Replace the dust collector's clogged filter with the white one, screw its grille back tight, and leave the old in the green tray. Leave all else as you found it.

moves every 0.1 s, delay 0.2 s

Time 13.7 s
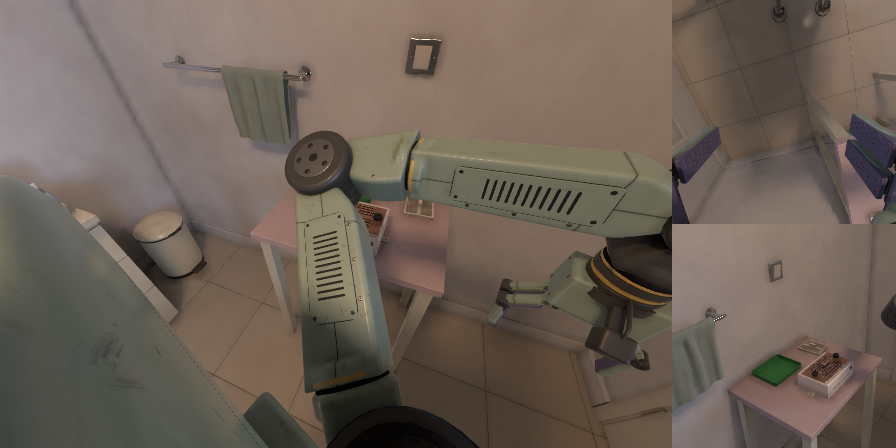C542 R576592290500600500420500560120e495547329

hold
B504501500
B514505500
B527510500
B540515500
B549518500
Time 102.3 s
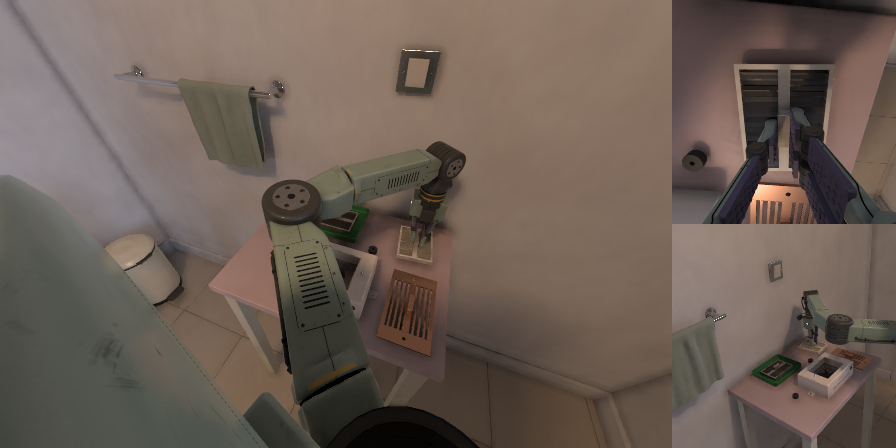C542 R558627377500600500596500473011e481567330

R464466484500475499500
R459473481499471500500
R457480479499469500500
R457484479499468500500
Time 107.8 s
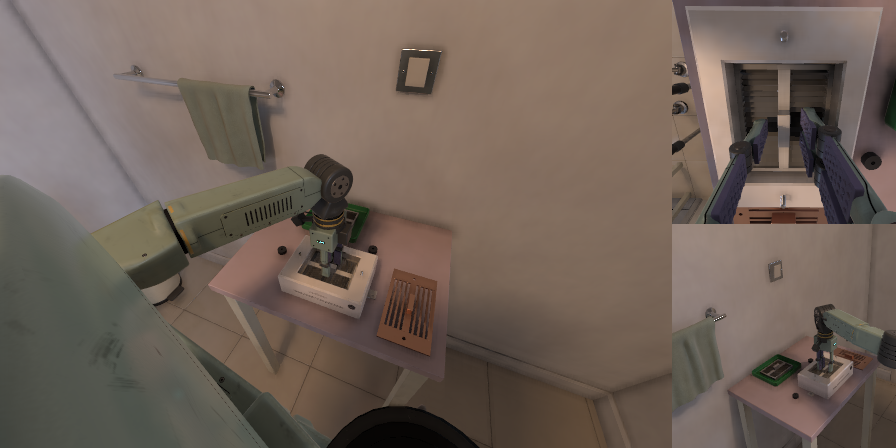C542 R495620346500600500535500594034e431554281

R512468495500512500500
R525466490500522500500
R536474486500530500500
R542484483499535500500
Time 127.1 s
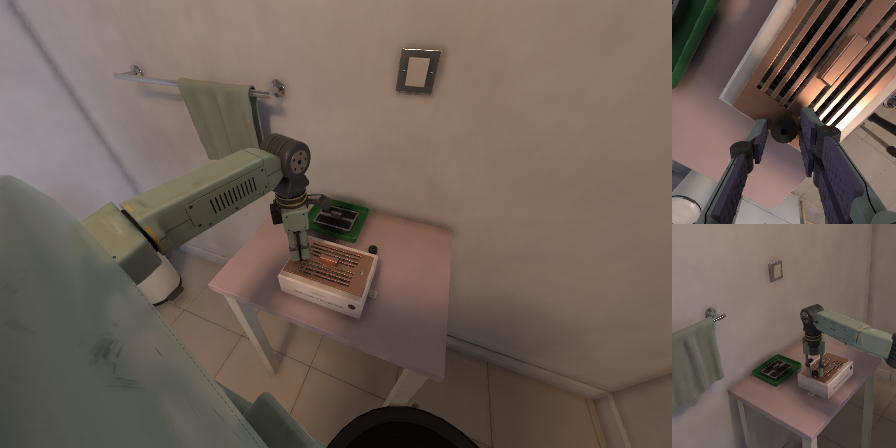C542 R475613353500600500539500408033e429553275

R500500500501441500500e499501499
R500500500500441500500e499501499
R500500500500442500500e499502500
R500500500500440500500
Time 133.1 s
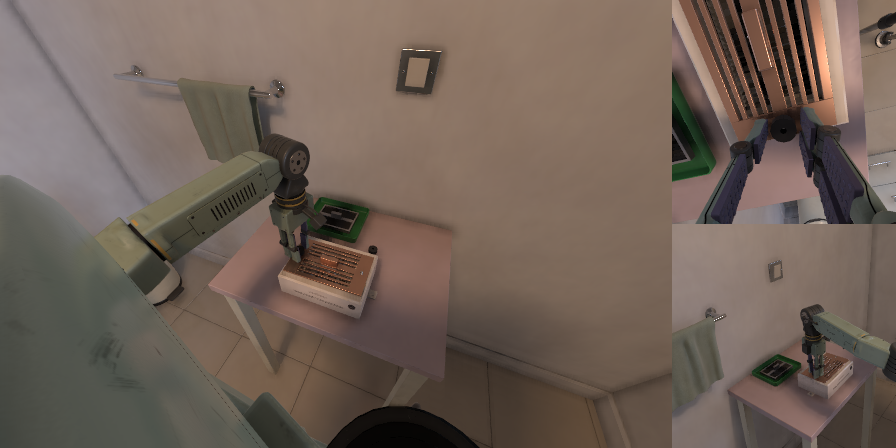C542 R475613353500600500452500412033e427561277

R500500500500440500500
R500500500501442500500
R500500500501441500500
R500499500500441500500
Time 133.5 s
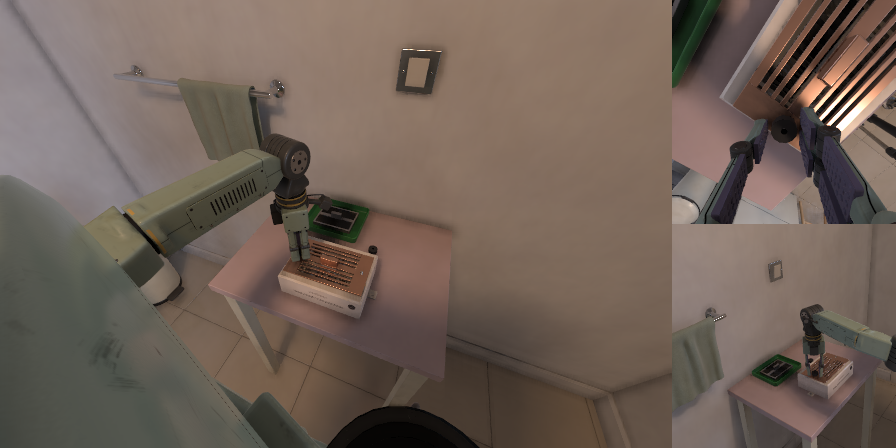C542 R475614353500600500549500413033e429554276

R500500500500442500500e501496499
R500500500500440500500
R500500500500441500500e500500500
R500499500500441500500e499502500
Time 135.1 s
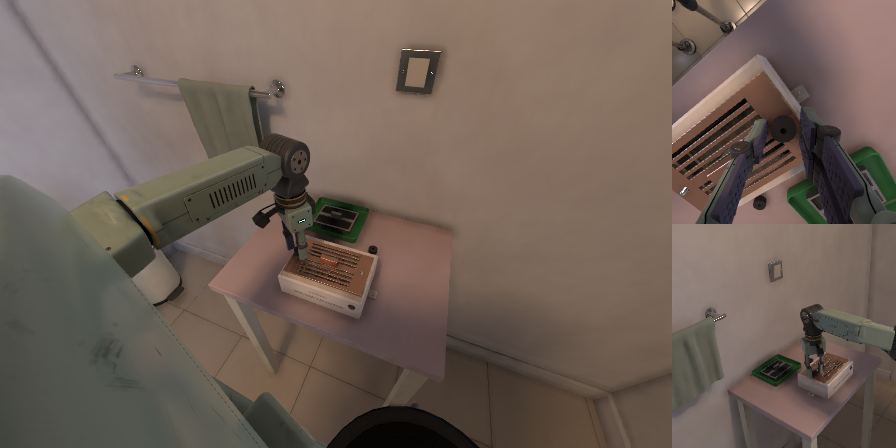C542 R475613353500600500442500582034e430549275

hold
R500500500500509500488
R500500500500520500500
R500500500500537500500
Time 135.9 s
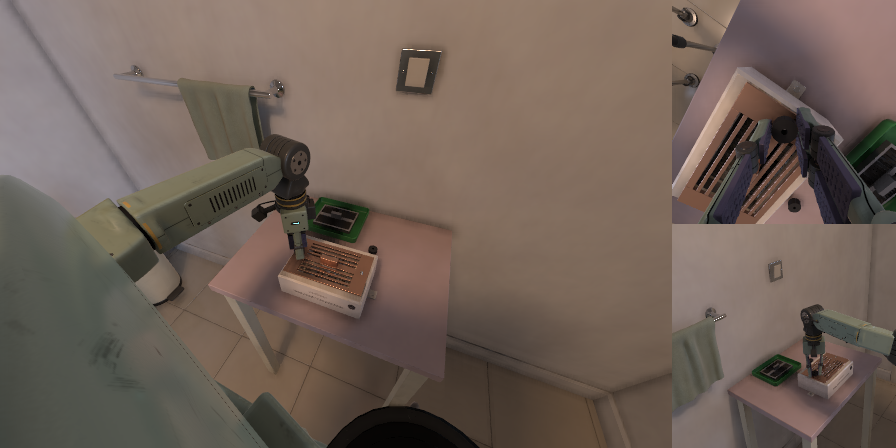C542 R475614353500600500487500599025e429553275

R500500500500559500500
R500500500500560500500
R500500500499559500500e498516504
R500500500499558500500
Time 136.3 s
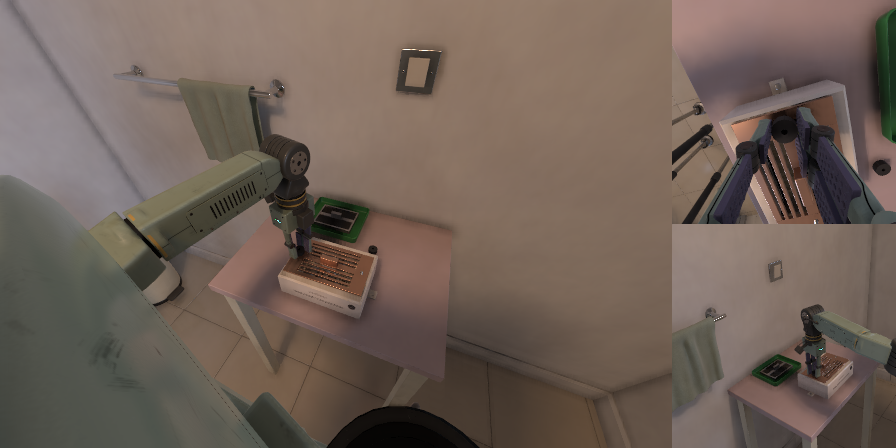C542 R475614353500600500570500572025e428559276

R500500500500559500500
R500500500500560500500
R500500500500560500500e500501500
R500500500499559500500e501494500
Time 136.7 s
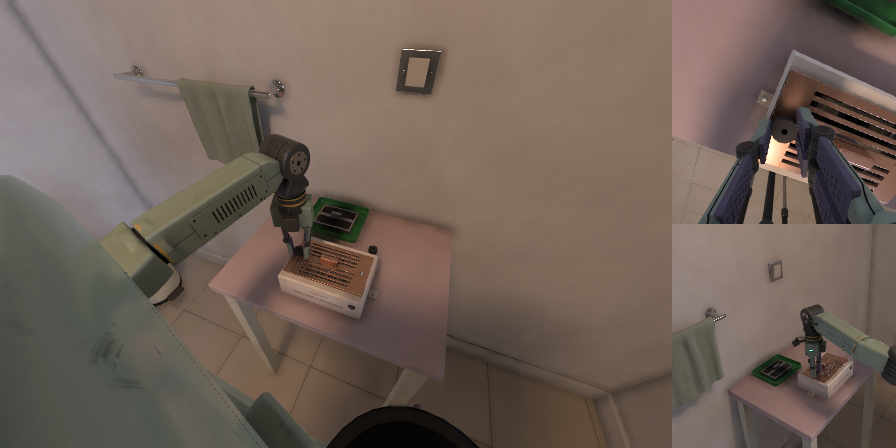C542 R475614353500600500600500492025e427565278

R500500499499559500500
R500500499500558500500
R500500499500560500500e500498499
R499500499500560500500e500492497
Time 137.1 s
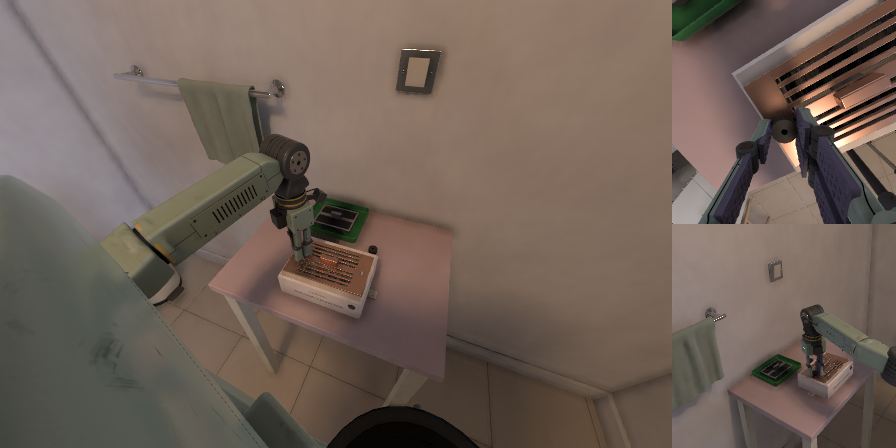C542 R475614353500600500555500417025e427566278

R499500500500560500500
R499500500500559501500
R499500500500559501500e500499500
R499500500500559500500e501492499
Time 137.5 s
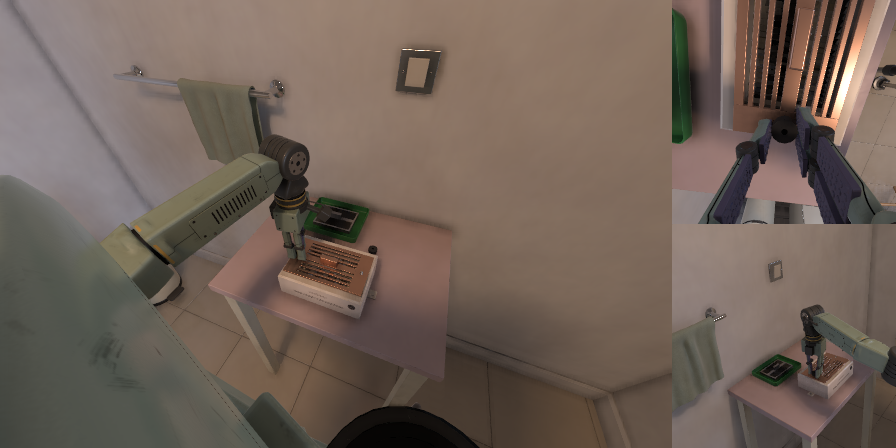C542 R475614353501600500469500405025e427566278

R499500500500559500500
R499500500500560501500
R499500500500556501500
R499500500500544500500
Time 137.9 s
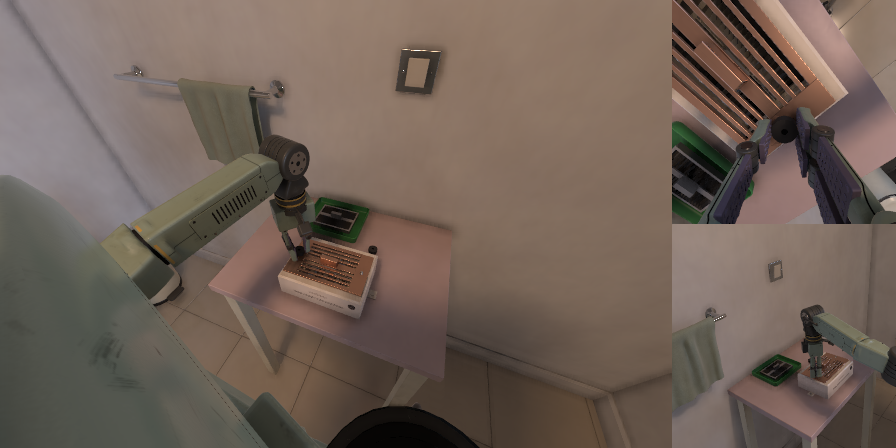C542 R475614353501600500406501465025e427566278

R499500500500529500500
R499500500500514501500
hold
R499499500500501500500
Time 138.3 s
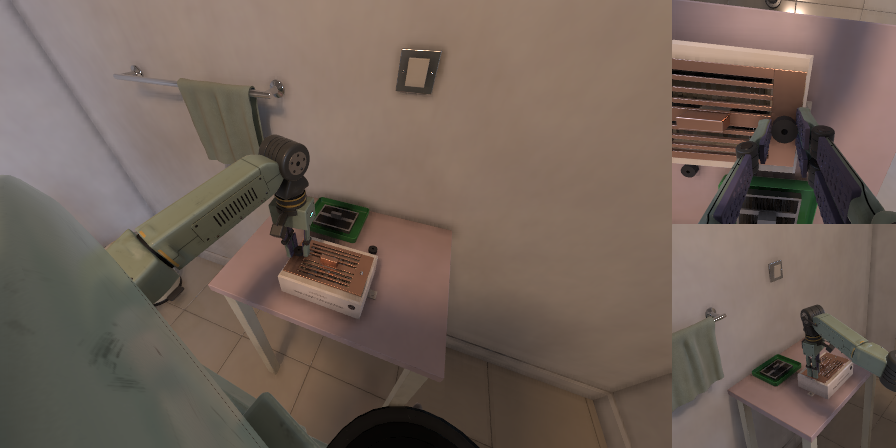C542 R475614353500600500405500530025e427569278

hold
hold
R499499500500490500510
R499499500500479500508
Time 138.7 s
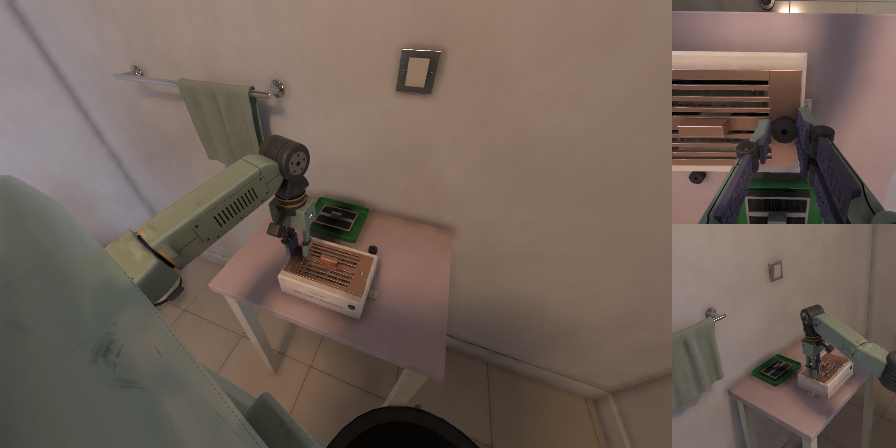C542 R475614353500600500406500535025e427570279

R499499500500463500500
R500500501500448500500
R501501500500441500500
R500500500500442500500
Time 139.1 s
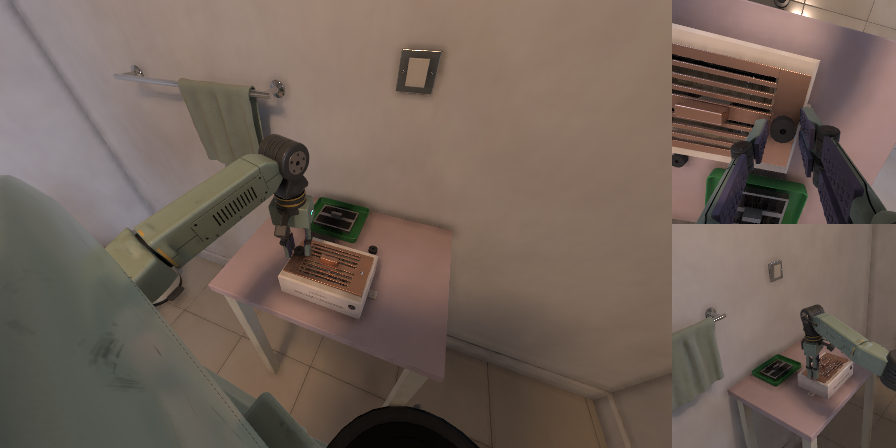C542 R475614353500600500400500493033e427567278

R500500500500440500500
R500500500500441500500
R500500500500440500500
R500499500500441500500
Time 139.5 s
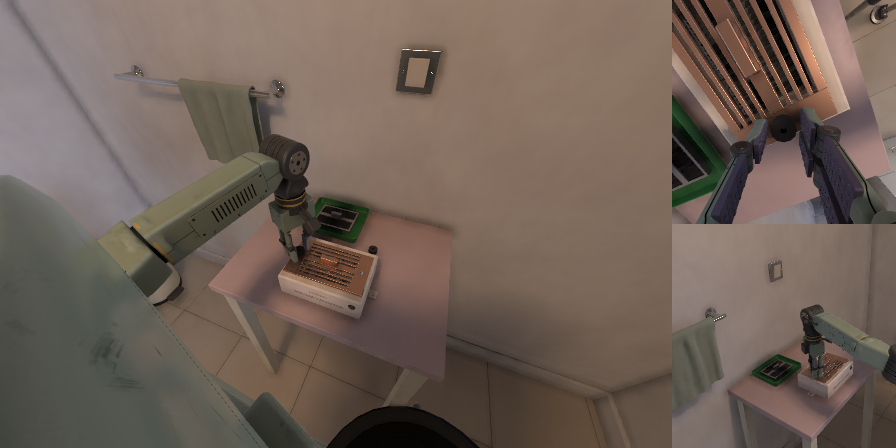C542 R475614353500600500443500418033e427562277

R500500500501442500500
R500500500500442500500
R500500500500441500500
R500500500500440500500
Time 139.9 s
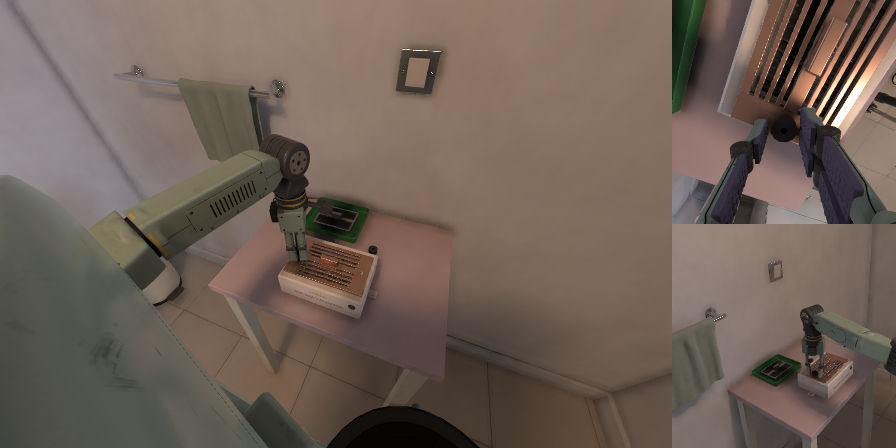C542 R475614353500600500528500404033e428556276

R500500500500441500500
R500500500500441500500e502491498
R500500500501442500500e500498498
R500500500501440500500
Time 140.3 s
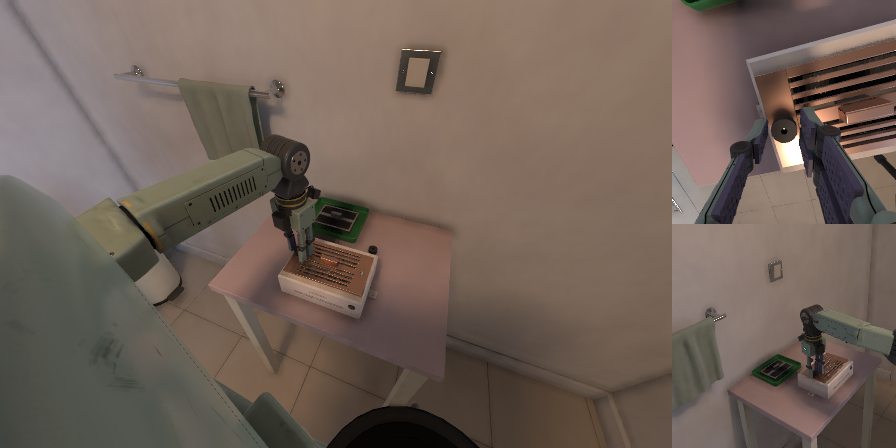C542 R475614353500600500588500453033e430551275

R500499500500441500500e500501500
R500499500500441500500
R500501500500441500500e499504501
R500500499500440500500e499504501
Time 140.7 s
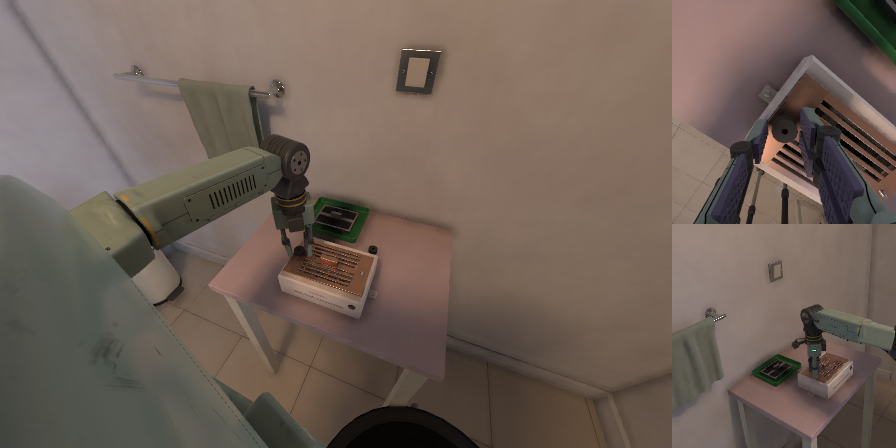C542 R475613353500600500588500548033e430549275

R500500500500440500500e500499500
R500500500500440500500e500500500
R500500500500440500500e501498500
R500500500500442500500
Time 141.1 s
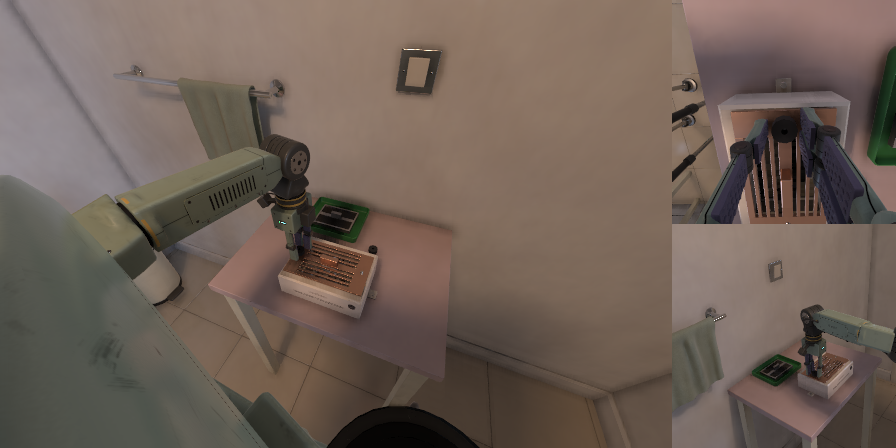C542 R475614353500600500528500596033e430549275

R500499500500456500500
R500500500500471500500e500499500
R500500500500486500500
hold
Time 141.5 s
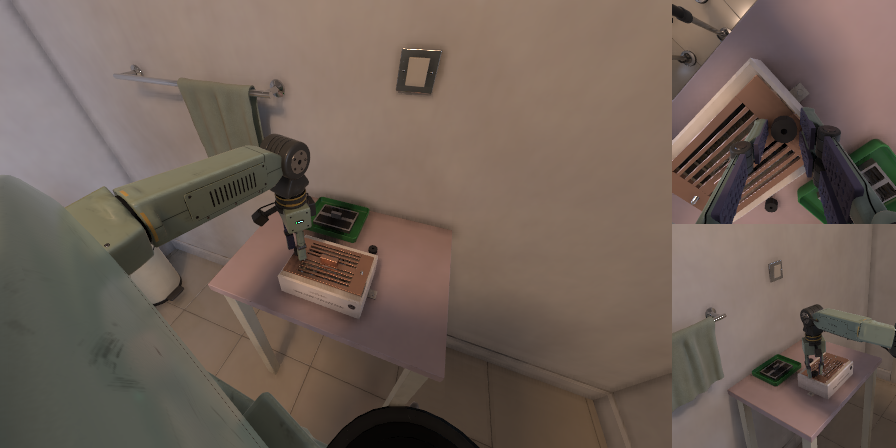C542 R475613353500600500446500584033e431546275

hold
R500500500500509500489
R500500500500520500500
R500500500500537500500
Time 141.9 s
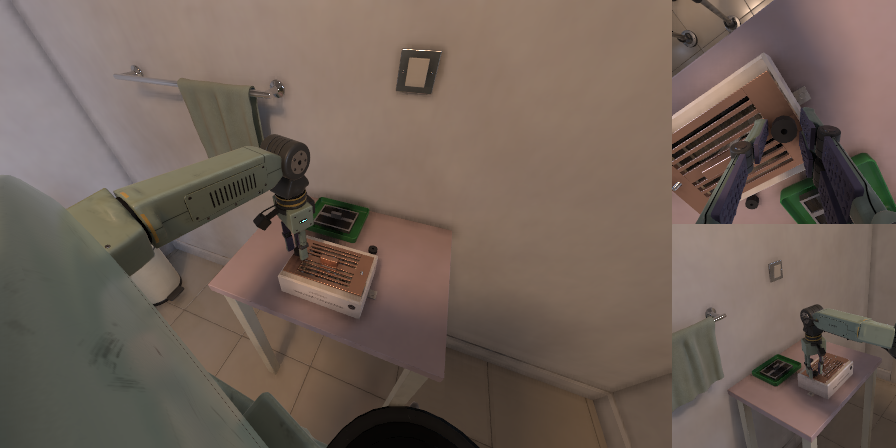C542 R475614353500600500439500580033e431547275

R500500500500552500500e495517503
R500500500500558500500
R500500500500560500496
R500500500500558500500
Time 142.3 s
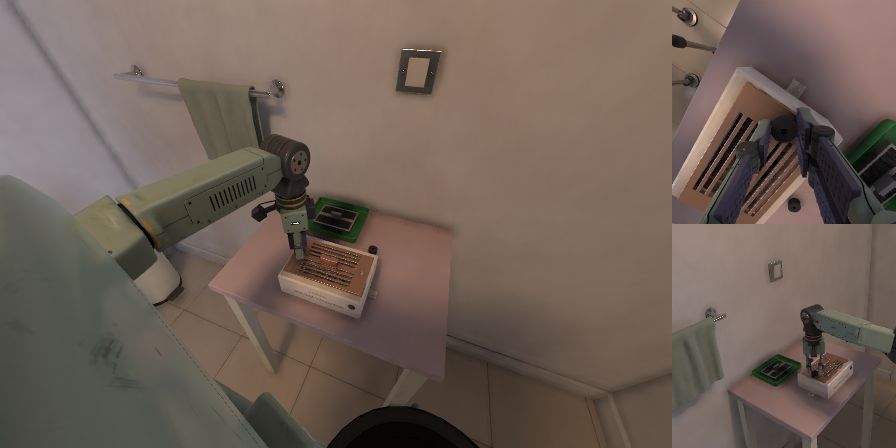C542 R475614353500600500487500599025e430551275

R500500500500559500500
R500500500500560500500
R500500500499559500500e498518505
R500500500499559500500
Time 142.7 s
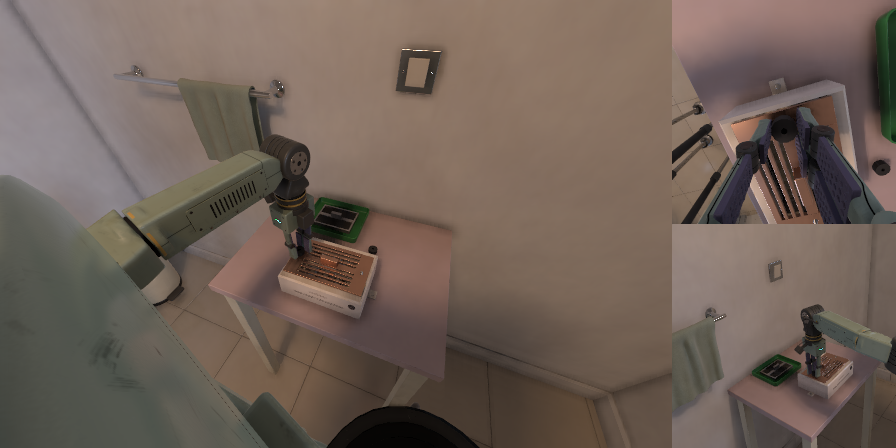C542 R475614353500600500570500572025e428558276

R500500500500559500500
R500500500500559500500
R500500500500560500500
R500500500500560500500e500498499
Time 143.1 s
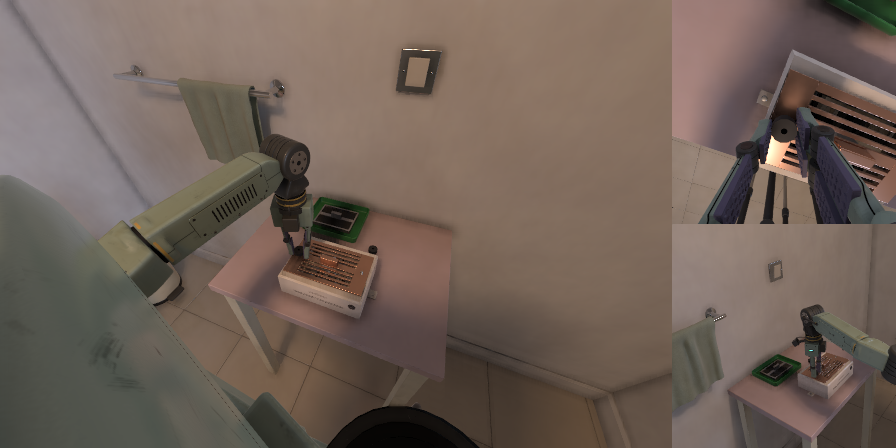C542 R475614353500600500600500491025e427565278

R500500500500558500500e500494498
R500500500500558500500
R500500500500559500500
R500500500500559500500e500497499
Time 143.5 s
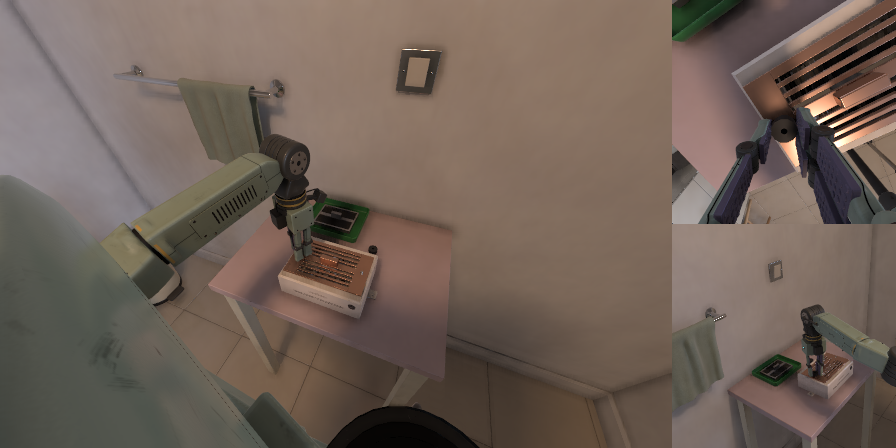C542 R475614353500600500545500411025e427566278

R499500500500559500500e501492499
R499500500500559501500
R499500500500558501500
R500500500500559500500e501495500
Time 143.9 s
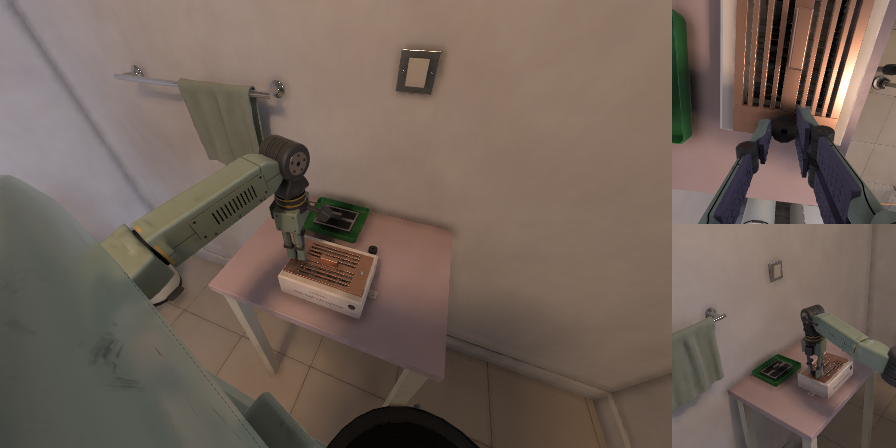C542 R475614353500600500468500405025e427566278

R500500500500559500500e501491499
R499500500500560501500
R499500500500557501500
R499500500500544501500
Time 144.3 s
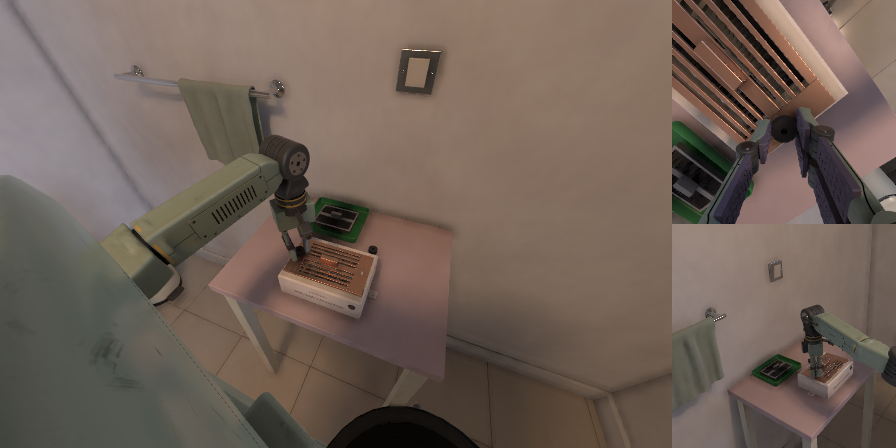C542 R475614353501600500406501465025e427565278

R499500500500529501500
R500500500500514500500
R500500500500504500500
hold
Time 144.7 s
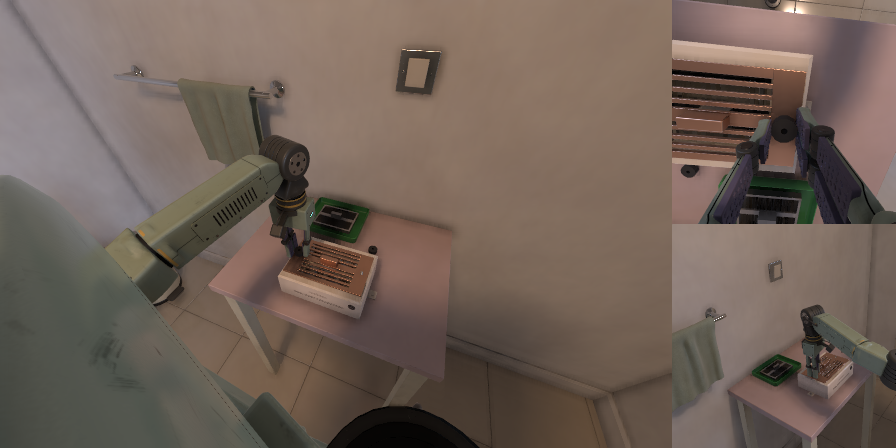C542 R475614353500600500405500530025e427569278

hold
R499500500500491500510
R499500500500480500508
R500500500500464500500
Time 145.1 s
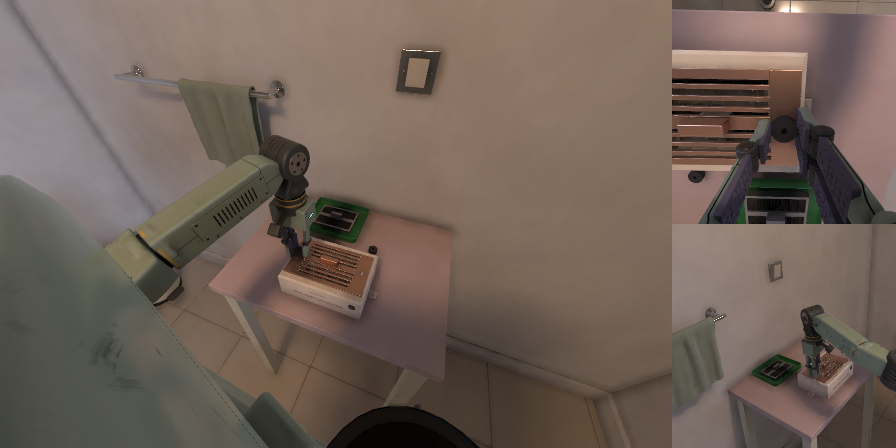C542 R475614353500600500405500532026e427569278

R501500500500449500500
R500500500500442500500
R500500500500441500500
R500500500500440500500
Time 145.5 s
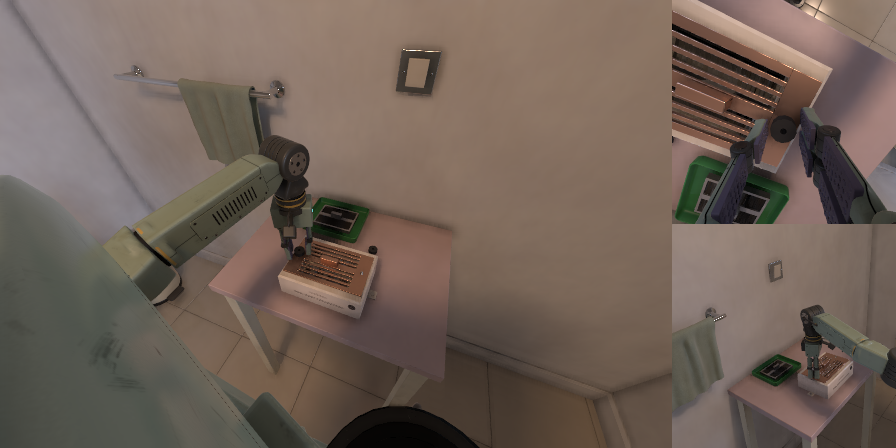C542 R475614353500600500402500483033e427566278

R500500500500440500500
R500500500500441500500
R500500500500441500500
R500500500500441500500
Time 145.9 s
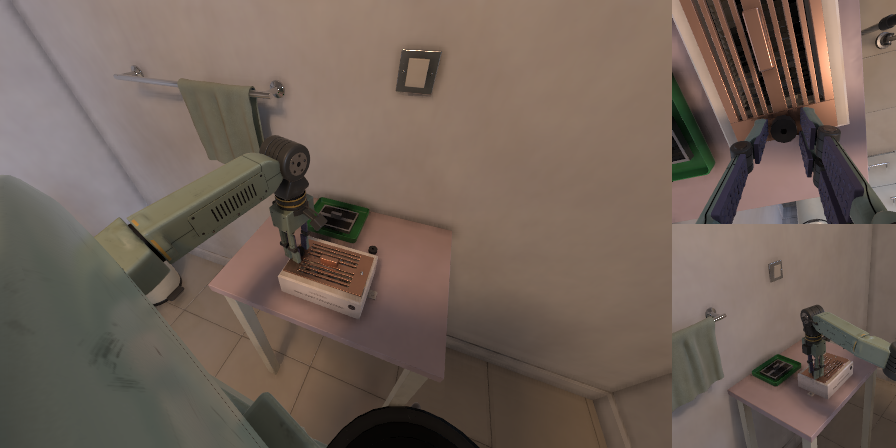C542 R475614353500600500453500412033e427561277

R500500500501442500500
R500500500500441500500e504482496
R500500500500440500500
R500499500500441500500e503490498
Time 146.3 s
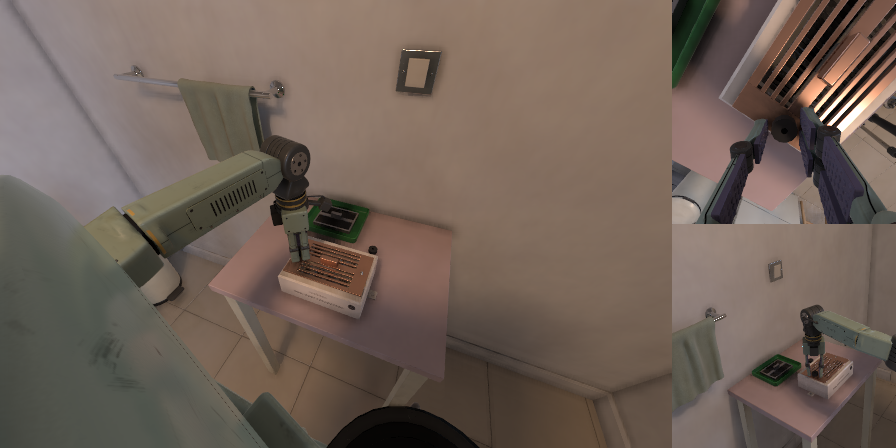C542 R475614353500600500538500408033e429555276

R500499500501441500500e500499499
R500500500501442500500
R500500500500440500500e499502500
R500500500500440500500
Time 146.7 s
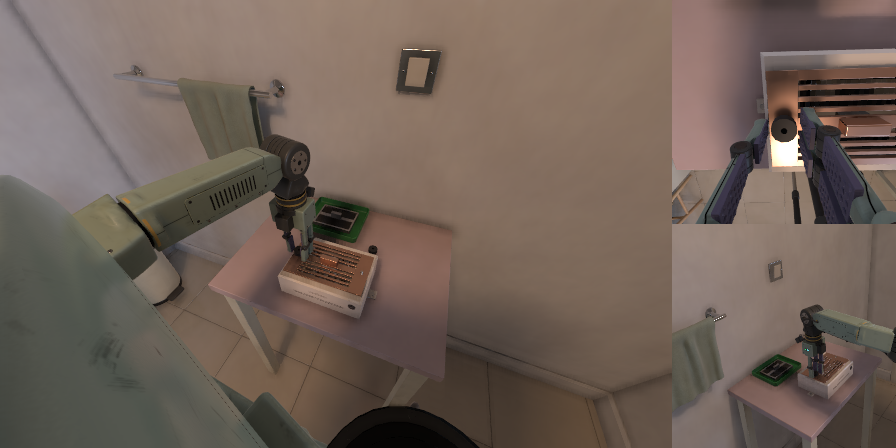C542 R475614353500600500599500483033e430549275

R500501500500441500500e499503500
R500500500500442500500e499504501
R500500500500440500500
R500499500500441500500e500500500
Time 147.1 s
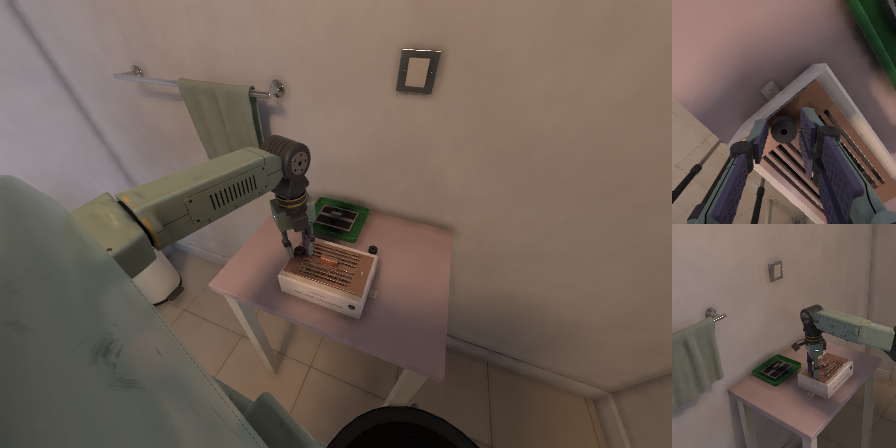C542 R475614353500600500582500557033e430550275

R500500499500440500500e499502499
R500501500500441500500
R500500500500443500500e502493499
R500499500500455500500e498504500
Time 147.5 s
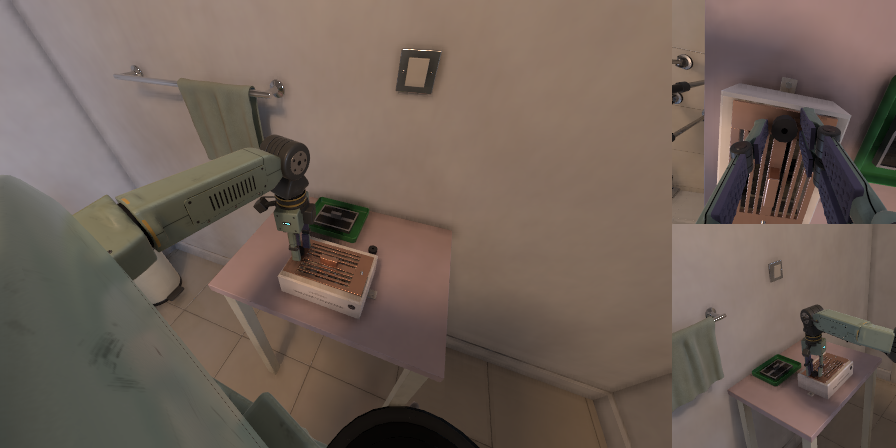C542 R475614353500600500506500600033e430550275

R500500500500471500500
R500500500500486500500
R500500500500495500500
hold
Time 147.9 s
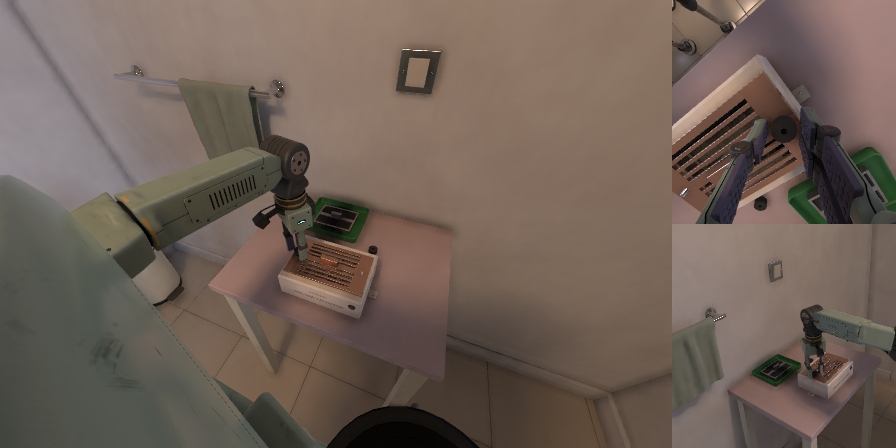C542 R475614353500600500441500581033e431548275

hold
R500500500500509500487
R500500500500520500500
R500500500500535500500
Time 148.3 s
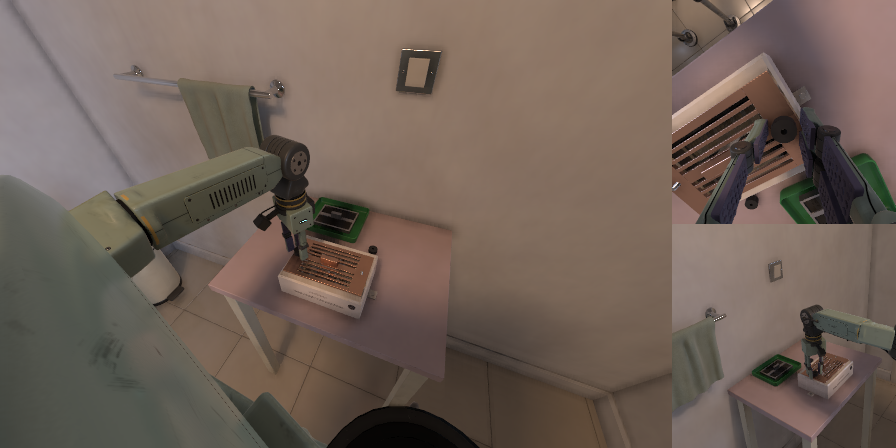C542 R475614353500600500440500580033e430548275

R500500500500548500500
R500500500500554500500e495518503
R500500500500554500494
R500500500500556500500
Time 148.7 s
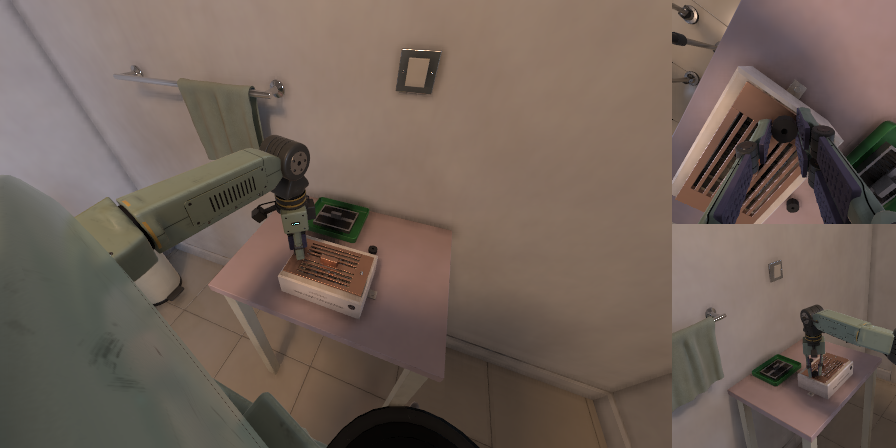C542 R475614353500600500485500599025e429552275

R500500500500556500500
R500500500500554500500
R500500500500554500500
R500500500500555500500
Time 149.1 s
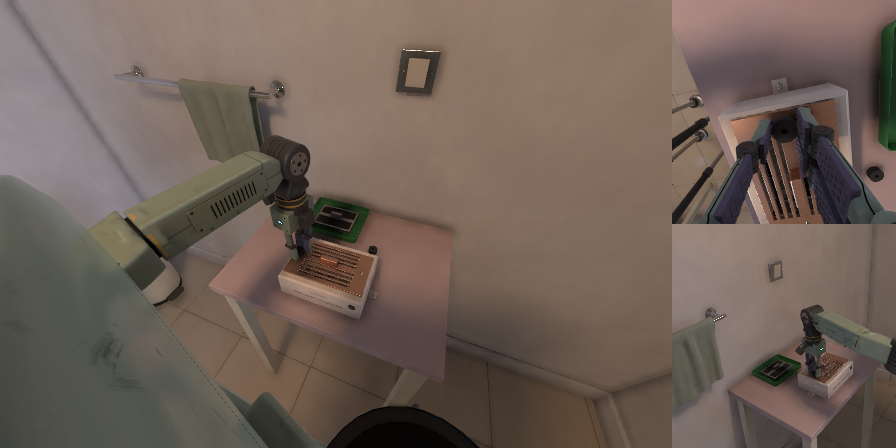C542 R475614353500600500570500572025e428560277

R500500500500554500500
R500500500500555500500e499514503
R500500500500555500500
R500500500500554500500
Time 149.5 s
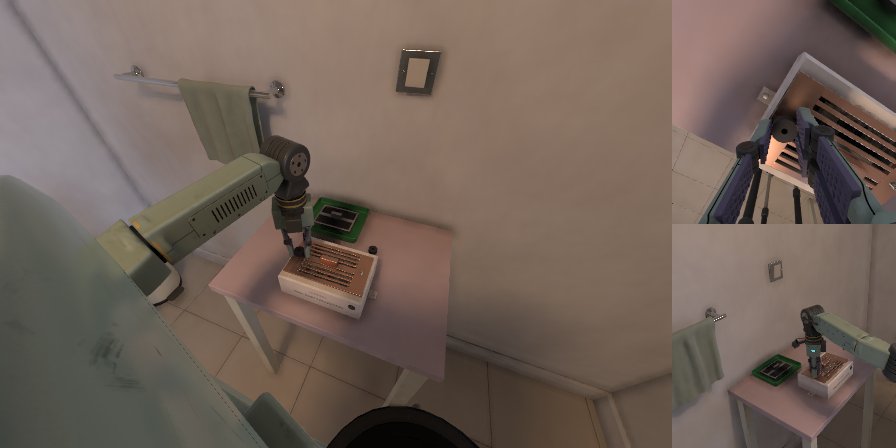C542 R475614353500600500600500507025e427563277

R500500500499554500500e500495499
R500500500499556500500
R500500500500555500500
R500500500500554500500
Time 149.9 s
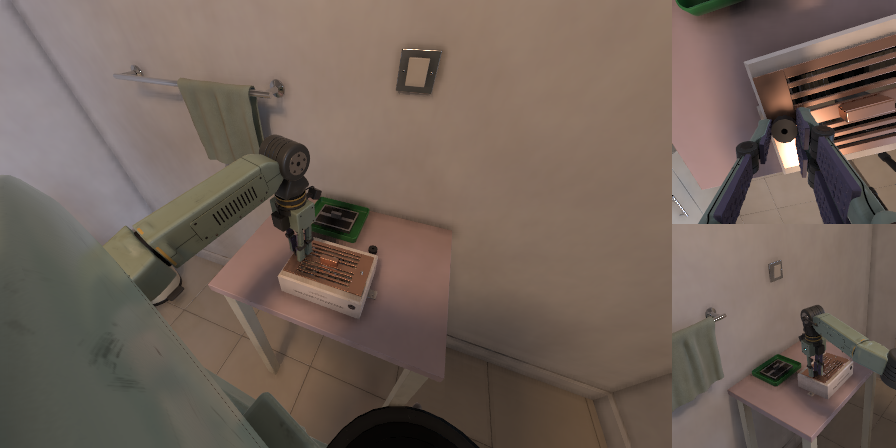C542 R475614353500600500573500432025e427566278

R500500500500491500500
hold
hold
hold
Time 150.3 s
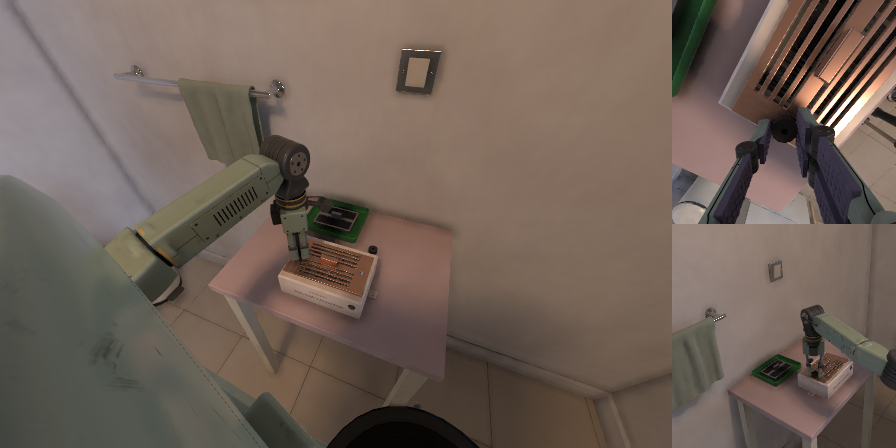C542 R475614353500600500543500410025e427567278

hold
R500500500500511500492
R500500500500522500500
R500500500500524500500
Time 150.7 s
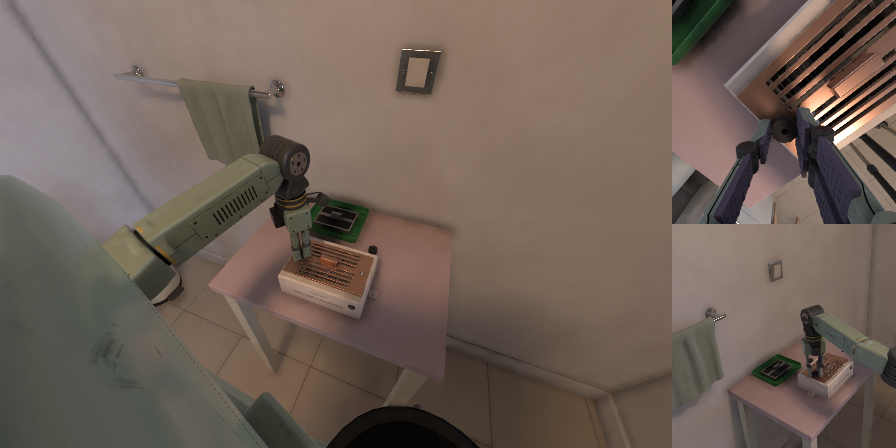C542 R475614353500600500546500411025e427567278

R500500500500520500500
R500500500500515500500
R500500500500510500500
R500500500500506500500
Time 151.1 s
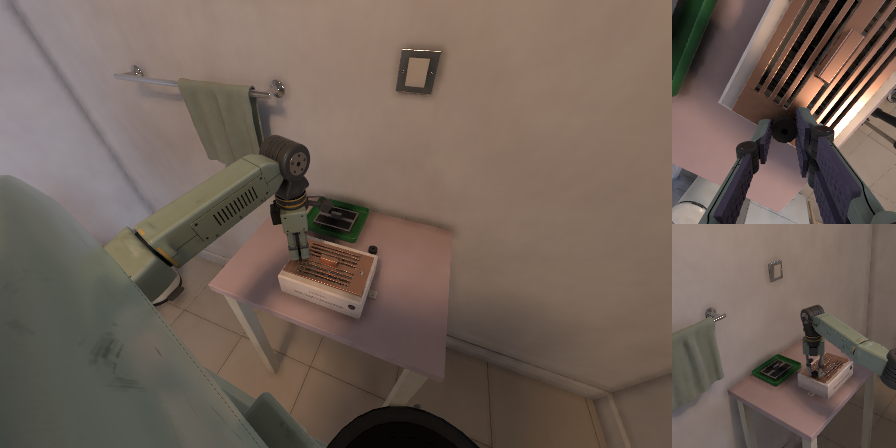C542 R475614353500600500518500402025e427568278

hold
hold
R500500500500501500515
hold
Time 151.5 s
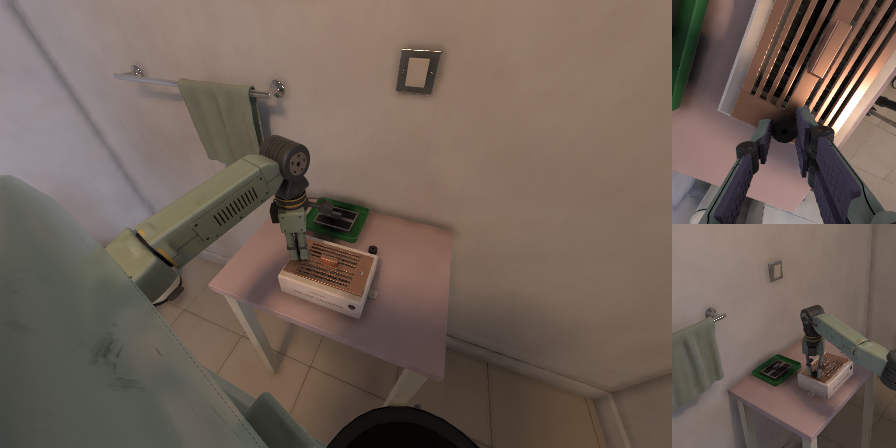C542 R475614353500600500509500400025e427568278

hold
hold
hold
hold
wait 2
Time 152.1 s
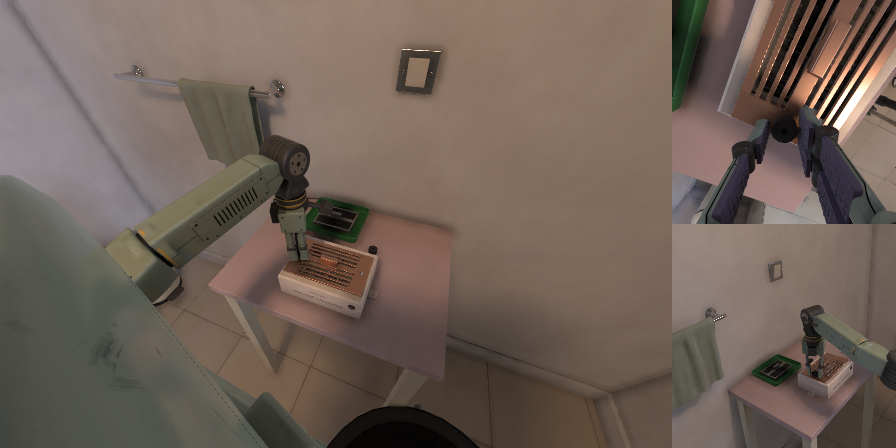C542 R475614353500600500509500400039e427568278

hold
hold
R500487500500498500500e503480499
R503474501500494500500e505469499
R515469505500484500500e510469508
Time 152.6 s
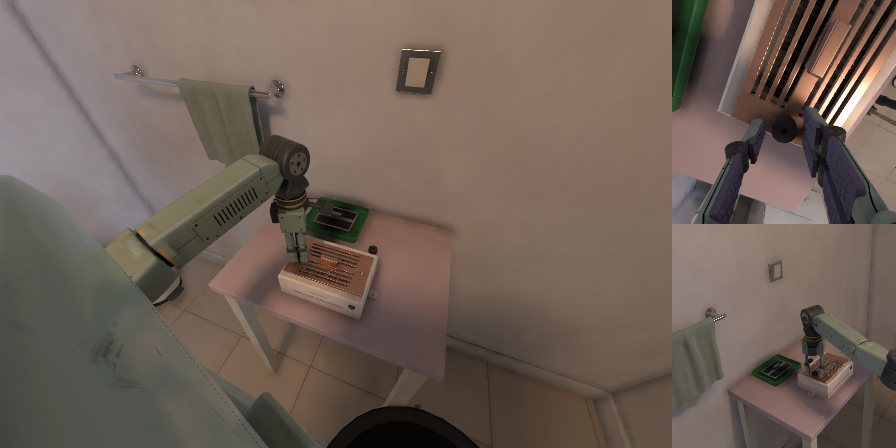C542 R475614353500600500509500400040e427568278

R530474510500474500500
R538486514500467500500
R540500514500464500500
R538509514500463500500e518496528
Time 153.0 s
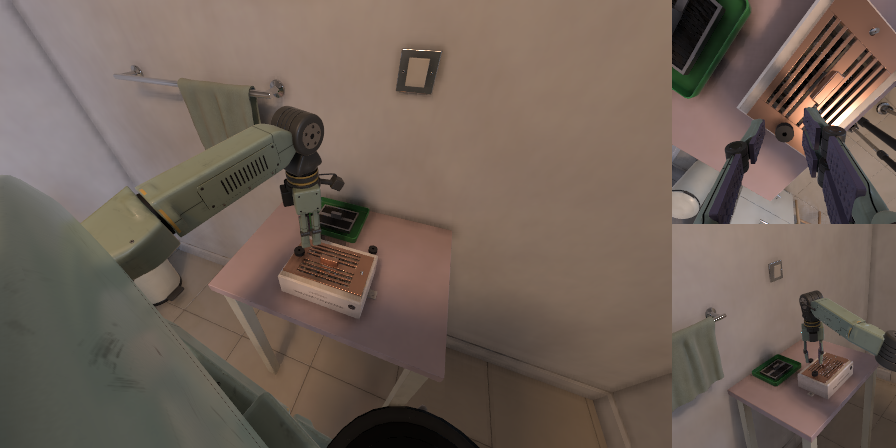C542 R486602357500600500544500410040e433553285

R537512513500462500500e517500527
R536514512500462500500
R535515512501462500500
R535518512501463500500
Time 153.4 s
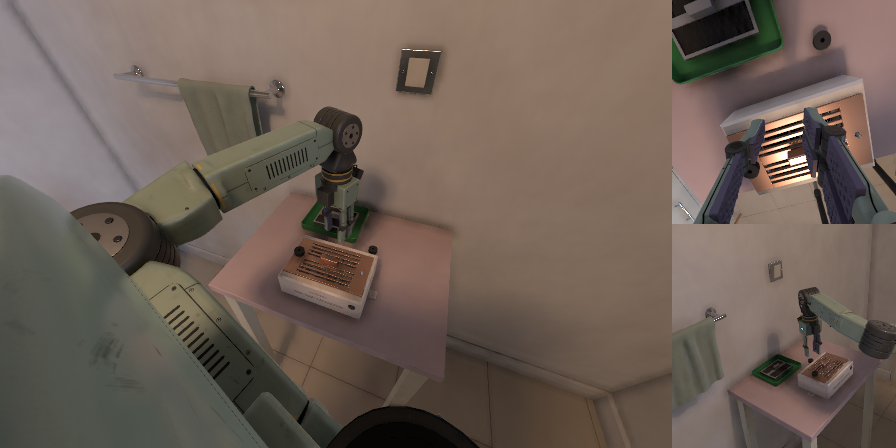C542 R503607363500600499585500448040e442551298

R536520512501464499500
R534521512501467499500
R531522511501471500500
R524520509501480500500
